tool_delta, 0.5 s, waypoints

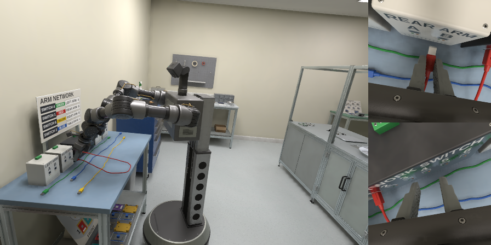R -586 528 1251, -49 87 8, 21 3 98, 32. L -580 561 1044, -40 92 1, 3 0 100, 13. Base. Camera 1476, 2 27 96, 100 -9 0

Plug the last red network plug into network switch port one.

R519628508484504534500 L514513505500500500487 B500500500
